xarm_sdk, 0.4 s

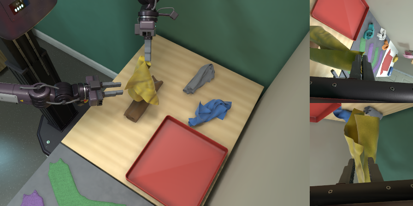R 413 37 1041, 66 72 -24, -74 67 0, 26. L 492 124 1195, 39 -63 -67, 29 -60 74, 2. Base. Camera 817 -381 1957, -24 42 -88, 85 53 2
right.set_servo_cartesian([412.6, 36.8, 1040.6, -179.0, 76.2, -131.5])
right.set_gripper_position(205)
left.set_servo_cartesian([491.7, 123.5, 1195.2, 132.1, -2.8, 29.1])
left.set_gripper_position(18)
base.move(0.0, 0.0, 0.0)

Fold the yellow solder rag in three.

right.set_servo_cartesian([428.0, 54.1, 1036.9, -179.0, 76.0, -131.4])
right.set_gripper_position(182)
left.set_servo_cartesian([491.5, 123.5, 1195.2, 132.1, -2.8, 29.0])
left.set_gripper_position(0)
base.move(-0.1, -0.2, 0.0)
